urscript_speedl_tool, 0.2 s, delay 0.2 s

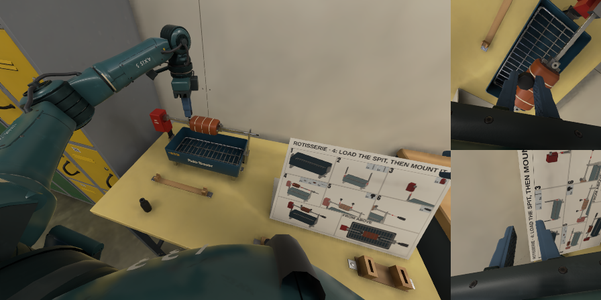R 428 232 200, 9 65 76, -7 76 -64, 30. L -129 297 504, 0 100 -1, -6 2 100, 23. Base. Head 18 44. Camera 593, 0 69 72, 100 0 0

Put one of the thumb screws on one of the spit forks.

speedl(in_tool([0.000, 0.000, 0.000, 0.00, 0.00, 0.00]), a=5) # right
rq_move(186) # right
speedl(in_tool([-0.001, 0.024, 0.004, 0.00, 0.01, -0.06]), a=5) # left
rq_move(255) # left
set_base([0.000, 0.000, 0.00])
set_head([0.00, 0.00])
